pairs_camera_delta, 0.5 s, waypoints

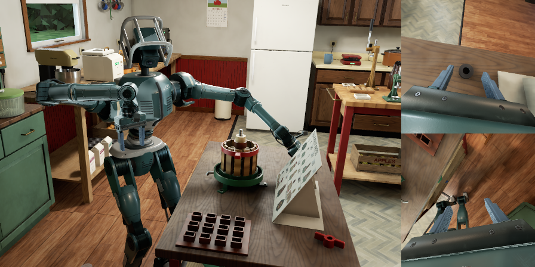R -263 44 1408, 0 94 34, -77 21 -60, 75. L 546 149 1840, 68 73 4, -29 31 -91, 66. Base. Camera 799, 2 -94 -34

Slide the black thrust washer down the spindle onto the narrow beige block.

R: position x=+0 y=+0 z=+0 | L: position x=+19 y=+30 z=+6 rotation rx=+0.5 ry=-0.5 rz=-0.1 | base forward=+0 left=+0 turn_left=+0.0
